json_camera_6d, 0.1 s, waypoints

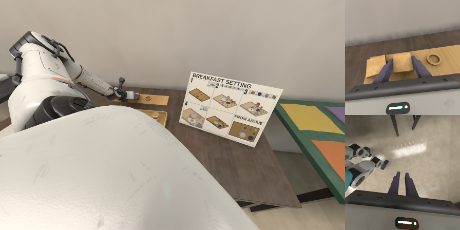R 406 444 68, 0 70 71, 88 34 -33, 18. L -291 -145 863, 9 -13 99, 99 8 -8, 66. Base. Head 54 46. Camera 1368, 0 -70 -72
{"right": {"position": [0.406, 0.444, 0.068], "rotation": [0.470, -0.630, 0.618, 0.883, 0.336, -0.328], "gripper": 0.018}, "left": {"position": [-0.291, -0.145, 0.863], "rotation": [0.070, -0.988, -0.136, 0.994, 0.081, -0.077], "gripper": 0.066}, "base": [0.000, 0.000, 0.000], "head": [0.950, 0.801]}

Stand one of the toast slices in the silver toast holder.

{"right": {"position": [0.406, 0.444, 0.068], "rotation": [0.470, -0.634, 0.614, 0.883, 0.335, -0.329], "gripper": 0.018}, "left": {"position": [-0.291, -0.165, 0.840], "rotation": [0.075, -0.988, -0.135, 0.994, 0.085, -0.067], "gripper": 0.066}, "base": [0.000, 0.000, -0.001], "head": [0.944, 0.800]}
